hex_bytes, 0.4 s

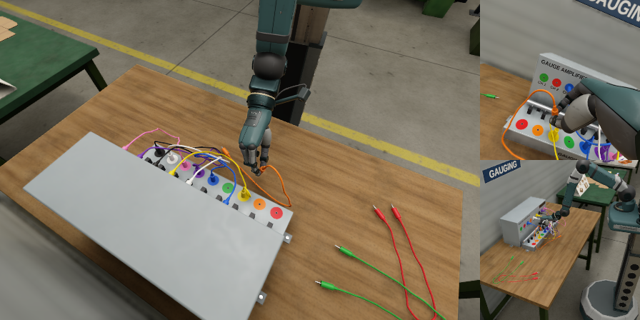R 43 466 283, 17 89 -42, -59 -25 -76, 1, tips 15 35 124, 16 58 125, 7 44 63. Camera 1447, -1 83 55, 100 1 0

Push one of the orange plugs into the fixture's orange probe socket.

83F8C9A3E84495D9E5FFF800800800800800800800800800
